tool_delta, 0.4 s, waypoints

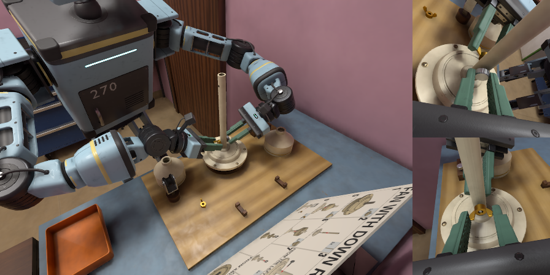R -7 468 497, 78 49 39, 50 -10 -86, 32. L 44 469 526, -84 45 -28, -47 -36 81, 19. Base. Camera 575, -5 66 75, 100 7 0

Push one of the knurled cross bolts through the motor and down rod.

R500501501517500531468 L499500501544501581492 B500500500
